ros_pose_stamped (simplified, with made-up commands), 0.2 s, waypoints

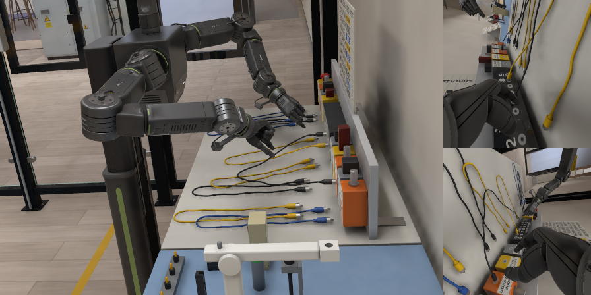R 419 -329 172, 64 2 -76, 0 100 3, 20, tips 13 17 105, 13 62 106, 5 37 62, -8 34 55, -18 32 50. L 511 116 79, 63 12 -77, -22 98 -3, 20, tips 13 -17 105, 13 -62 106, 5 -37 62, -9 -34 55, -18 -33 49. Base. Camera 476 -1630 721, -13 92 -38, 99 10 -10
right_pose: {position: {x: 0.4190, y: -0.3288, z: 0.1717}, orientation: {x: 0.007, y: 0.939, z: 0.015, w: 0.343}}
right_gripper: {position: 0.0197}
right_thumb: {thumb_x: 0.0127, thumb_y: 0.0169, thumb_z: 0.1046}
right_index: {index_x: 0.0129, index_y: 0.0616, index_z: 0.1055}
right_middle: {middle_x: 0.0055, middle_y: 0.0368, middle_z: 0.0622}
right_ring: {ring_x: -0.0081, ring_y: 0.0339, ring_z: 0.0554}
right_little: {little_x: -0.0183, little_y: 0.0325, little_z: 0.0503}
left_pose: {position: {x: 0.5113, y: 0.1160, z: 0.0794}, orientation: {x: -0.110, y: 0.933, z: 0.022, w: 0.341}}
left_gripper: {position: 0.0197}
left_thumb: {thumb_x: 0.0126, thumb_y: -0.0168, thumb_z: 0.1046}
left_index: {index_x: 0.0126, index_y: -0.0617, index_z: 0.1055}
left_middle: {middle_x: 0.0053, middle_y: -0.0367, middle_z: 0.0620}
left_ring: {ring_x: -0.0086, ring_y: -0.0336, ring_z: 0.0554}
left_little: {little_x: -0.0178, little_y: -0.0330, little_z: 0.0489}
base: {forward: 0.0000, left: 0.0000, turn_left: 0.000}

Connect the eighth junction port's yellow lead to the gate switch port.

right_pose: {position: {x: 0.4192, y: -0.3292, z: 0.1714}, orientation: {x: 0.007, y: 0.939, z: 0.015, w: 0.343}}
right_gripper: {position: 0.0196}
right_thumb: {thumb_x: 0.0124, thumb_y: 0.0163, thumb_z: 0.1042}
right_index: {index_x: 0.0129, index_y: 0.0619, index_z: 0.1057}
right_middle: {middle_x: 0.0055, middle_y: 0.0369, middle_z: 0.0624}
right_little: {little_x: -0.0182, little_y: 0.0324, little_z: 0.0503}
left_pose: {position: {x: 0.5104, y: 0.1280, z: 0.0568}, orientation: {x: -0.128, y: 0.930, z: 0.029, w: 0.342}}
left_gripper: {position: 0.0193}
left_thumb: {thumb_x: 0.0130, thumb_y: -0.0165, thumb_z: 0.1041}
left_index: {index_x: 0.0125, index_y: -0.0612, index_z: 0.1055}
left_middle: {middle_x: 0.0053, middle_y: -0.0368, middle_z: 0.0621}
left_ring: {ring_x: -0.0087, ring_y: -0.0343, ring_z: 0.0553}
left_little: {little_x: -0.0177, little_y: -0.0331, little_z: 0.0495}
